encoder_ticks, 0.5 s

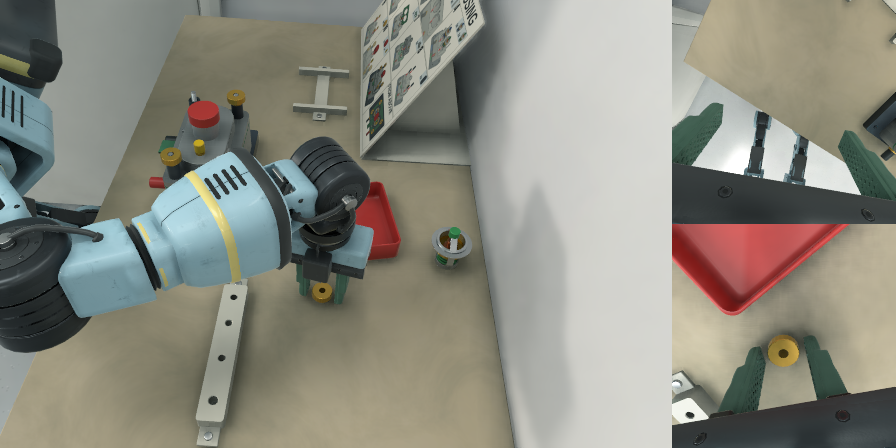R joints -15 108 53 89 101 -91 -43, 501 -520 19, 0 0 -100, 83 -56 0, 38. L joints 155 20 -79 85 -62 112 -107, 471 81 233, 0 0 -100, 0 -100 0, 110. Torso joints 273. Base. Camera 338 -942 661, 26 61 -75, 94 -33 5
1874,3279,2651,3057,3202,1010,1562,38,3810,2281,1152,3015,1339,3324,829,110,273,0,0,2048

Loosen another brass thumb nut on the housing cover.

1977,3342,2654,3133,3280,945,2201,38,3810,2281,1152,3015,1339,3324,829,110,273,0,0,2048
